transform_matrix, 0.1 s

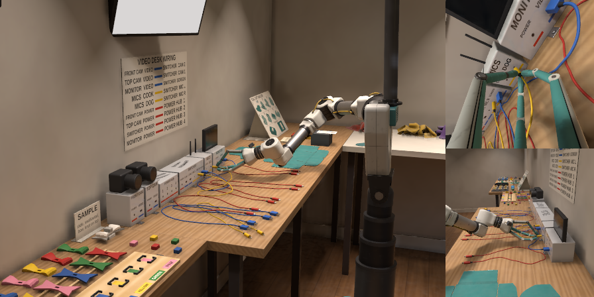R 772 -215 40, 92 2 -40, -40 -1 -92, 7, tips 0 -11 199, 9 6 200, -5 6 200. Base. Camera -155 2176 717, 35 -91 -22, -93 -36 0
matrix: 0.021 -0.401 0.916 0.772 -1.000 -0.006 0.020 -0.215 -0.002 -0.916 -0.401 0.040; gripper: 0.007; thumb: 0.000 -0.011 0.199; index: 0.009 0.006 0.200; middle: -0.005 0.006 0.200
base: 0.000 0.000 0.000

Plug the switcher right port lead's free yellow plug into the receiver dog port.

matrix: 0.021 -0.401 0.916 0.775 -1.000 -0.006 0.020 -0.217 -0.002 -0.916 -0.401 0.041; gripper: 0.000; thumb: 0.000 -0.004 0.197; index: 0.006 -0.001 0.198; middle: 0.002 0.005 0.198
